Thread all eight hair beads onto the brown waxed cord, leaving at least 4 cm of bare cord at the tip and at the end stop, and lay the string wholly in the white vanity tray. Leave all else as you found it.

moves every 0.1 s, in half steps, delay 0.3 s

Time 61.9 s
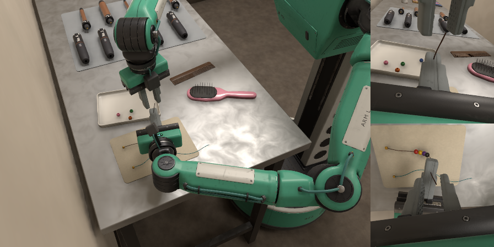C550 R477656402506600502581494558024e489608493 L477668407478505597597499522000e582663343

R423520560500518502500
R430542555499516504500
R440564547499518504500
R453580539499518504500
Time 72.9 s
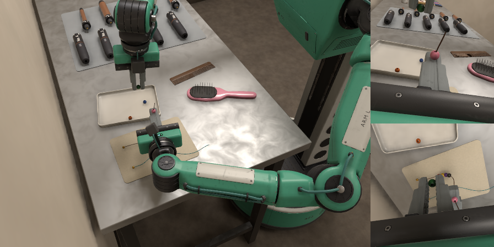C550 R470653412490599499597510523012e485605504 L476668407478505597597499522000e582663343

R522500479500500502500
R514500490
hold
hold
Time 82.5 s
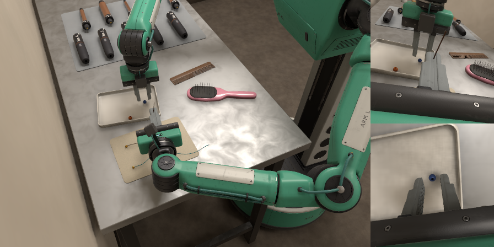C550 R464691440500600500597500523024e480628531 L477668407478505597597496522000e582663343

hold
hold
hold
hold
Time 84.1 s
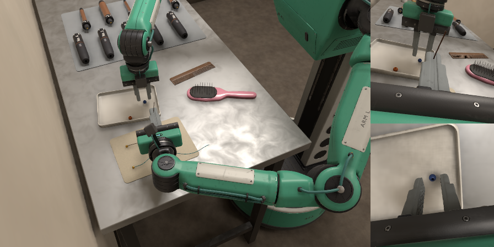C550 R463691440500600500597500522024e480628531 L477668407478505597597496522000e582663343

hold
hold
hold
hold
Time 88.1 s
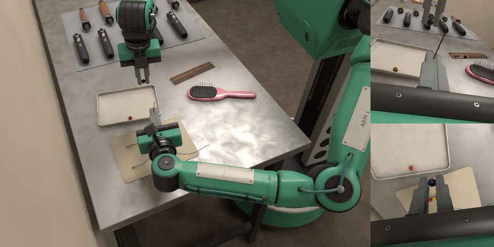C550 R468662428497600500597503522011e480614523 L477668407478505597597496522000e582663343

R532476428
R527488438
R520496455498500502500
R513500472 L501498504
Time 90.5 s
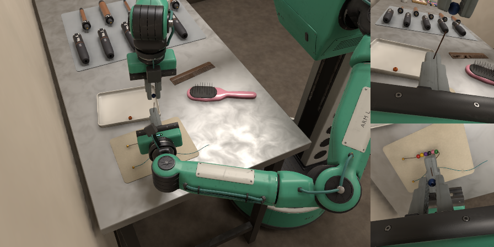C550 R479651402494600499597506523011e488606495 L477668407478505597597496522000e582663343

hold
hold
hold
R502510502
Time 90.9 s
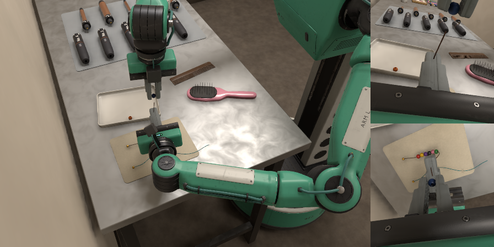C550 R479651402494600499597506523011e488606495 L477668407478505597597496522000e582663343

R502520500
R502518500
R500512502
R499508506 L502498502
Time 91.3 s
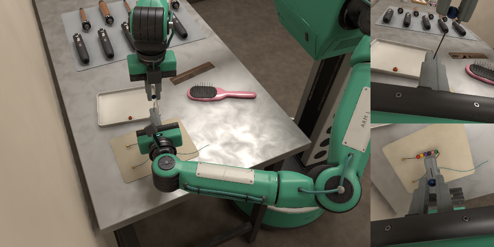C550 R479653402494600499597506523011e488606495 L477668407478505597597496522000e582663343

R501508506
R499512504
R498516502
R498518500
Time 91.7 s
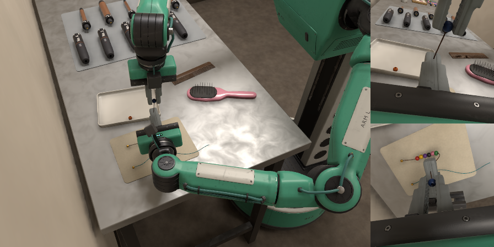C550 R478656402494600499597506523011e488608495 L477668407478505597597496522000e582663343

R500518500
R502512502
R502502502
hold
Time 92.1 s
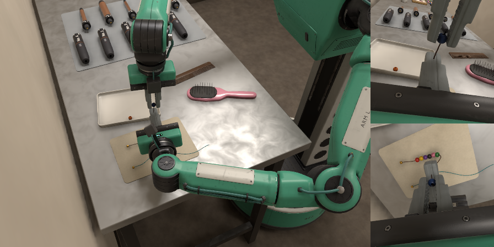C550 R478660401494600499597506522011e488610495 L477668407478505597597496522000e582663343

hold
hold
hold
hold
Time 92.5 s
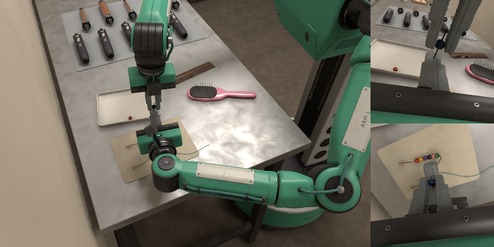C550 R478661401494600499597506522011e488611495 L477668407478505597597496522000e582663343

R502498502500500500513
hold
hold
hold
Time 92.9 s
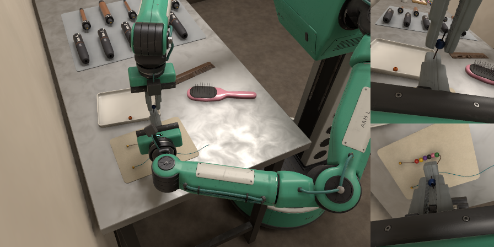C550 R478661401494600499597506523011e488611495 L477668407478505597597496522000e582663343

R501496504
R503480505
R507458507
R491454519
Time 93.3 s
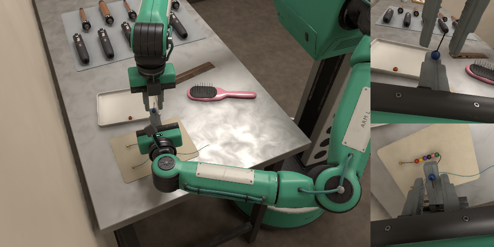C550 R478661401494600499597506523024e488611495 L477668407478505597597496522000e582663343

R465466537
R443482551500500498500
R434498558501500496500
R438520555
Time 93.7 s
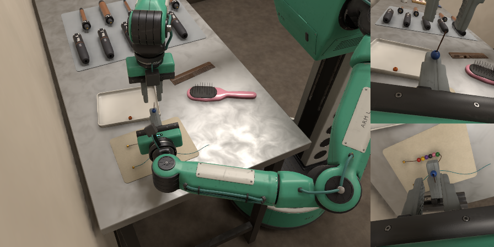C550 R476654404494600499597506523024e487608497 L477668407478505597597496522000e582663343

R445544550500500498500
R457564539500500498500
R468576531500500498500
R476584522500500498500
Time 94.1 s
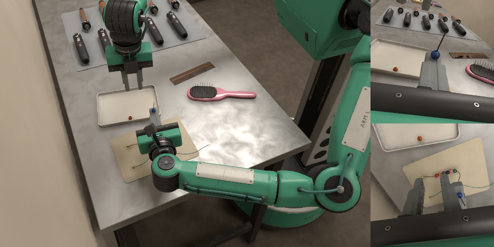C550 R462656415496600499597504523024e484608506 L476668407478505597597496522000e582663343

R483588517501500496500
R492582511
R497574508
R499554504500500500500
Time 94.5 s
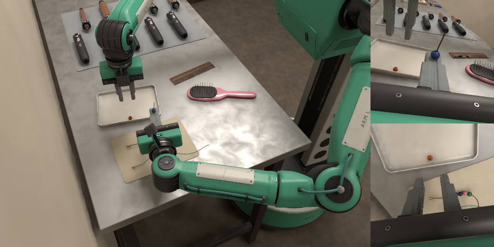C550 R455674421498600500597502523024e482616511 L477668407478505597597496522000e582663343

R501540504
R502520502
R502506502
R502498502
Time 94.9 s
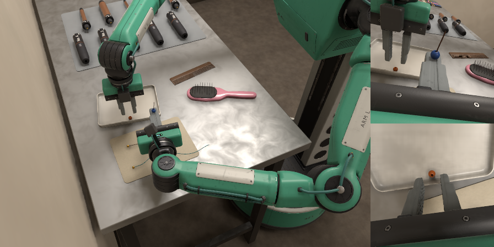C550 R454688422500600500597500523024e483625510 L477668407478505597597496522000e582663343

hold
hold
hold
hold
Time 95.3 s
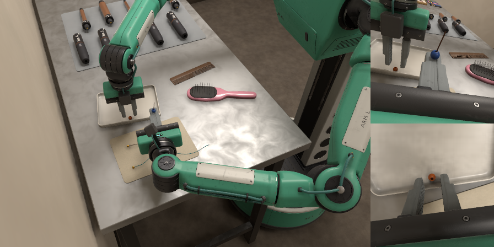C550 R454691422500600500597500523024e484626510 L477668407478505597597496522000e582663343

R502500502
R502510502
R500522502
R500522502
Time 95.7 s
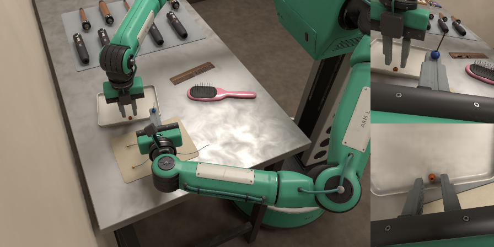C550 R454691422500600500597500523024e484626510 L477668407478505597597496522000e582663343

R502514502
hold
hold
R502498502500500500485
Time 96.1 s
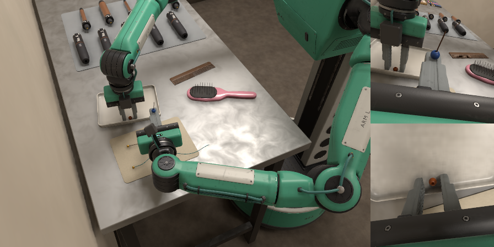C550 R454695422500600500597500523024e484629509 L477668407478505597597496522000e582663343

hold
hold
hold
R502494502
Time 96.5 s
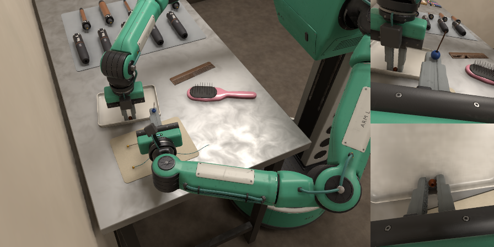C550 R454695422500600500597500523012e484629509 L477668407478505597597496522000e582663343

R502480502498500500497
R504460503
R506436501
R509414495500500502500
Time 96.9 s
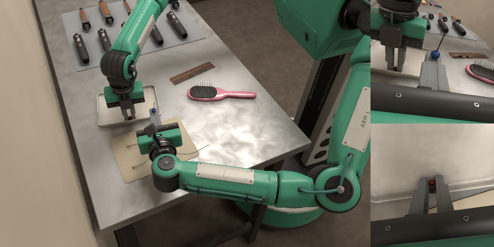C550 R454694421500600500597500523012e484629509 L477668407478505597597496522000e582663343

R518402489497500504500
R525398484497500506500
R532402479499502506500e503460484
R543406471497500504500
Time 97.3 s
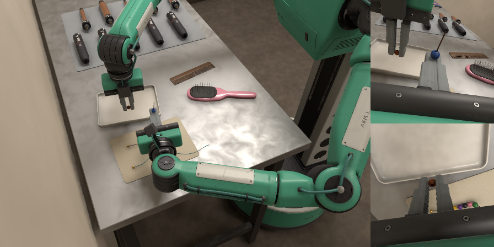C550 R455679420499600499597501523012e483622511 L477668407478505597597496522000e582663343

R555420461497500504500
R562432454497500506500
R562456454
R560474459500500502500
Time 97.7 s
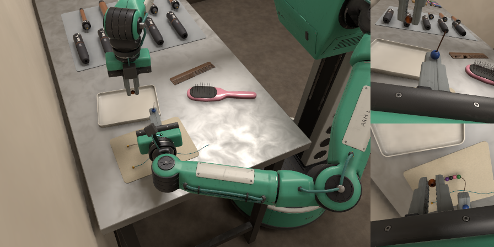C550 R463659415495600497597506522012e483612509 L477668407478505597597496522000e582663343

R543492471500500502500
R530500481
R515500492
R506498499
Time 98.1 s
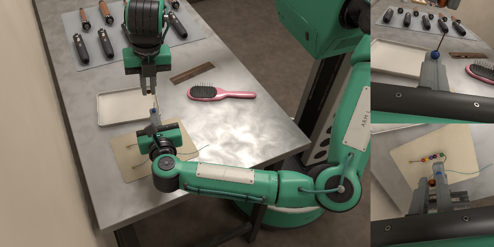C550 R476650404492600496597509522012e486607500 L477668407478505597597496522000e582663343

hold
hold
hold
hold
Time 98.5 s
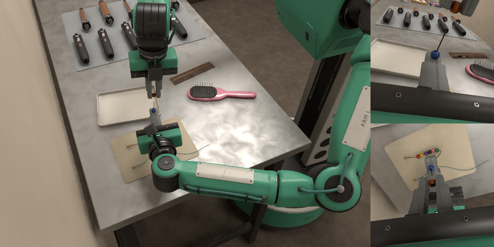C550 R479651402492600496597509522012e487606498 L477668407478505597597496522000e582663343

hold
hold
hold
hold
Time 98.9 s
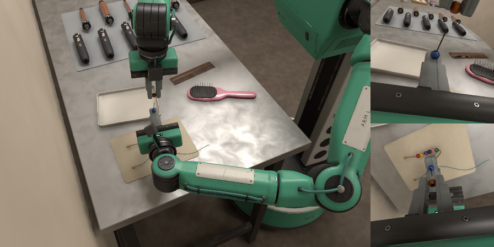C550 R479651402492600496597509522012e487606497 L477668407478505597597496522000e582663343

hold
hold
hold
hold
